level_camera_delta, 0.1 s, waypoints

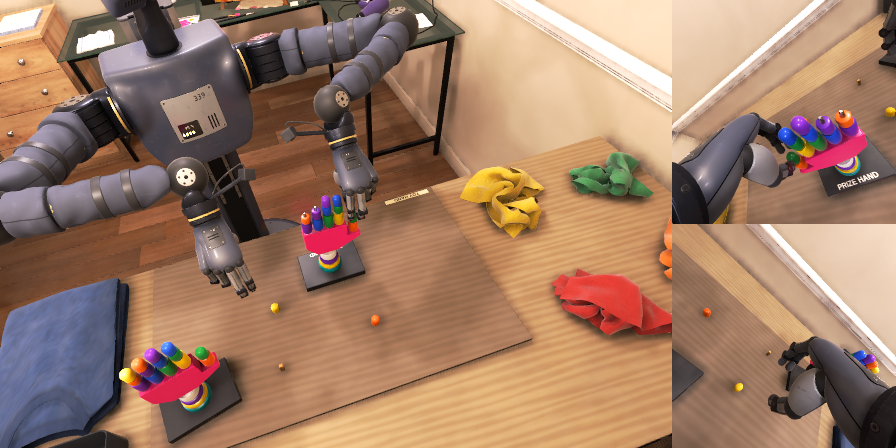R -253 633 396, 3 100 -5, 41 -5 -91, 47, tips 15 16 124, 24 78 125, 6 77 125, -10 40 66, -21 39 60. L -28 613 539, -1 100 -8, -37 7 92, 17, tips 14 -31 124, 26 -62 126, 6 -64 125, -10 -43 56, -22 -42 51. Base. Camera 811, -8 77 63, 99 10 0

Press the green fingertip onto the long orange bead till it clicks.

R500500500t499500500i500500500m500500500r500500500l500500500 L510476482501500500528t501515500i499485499m500486500r500503504l500501503 B500500500
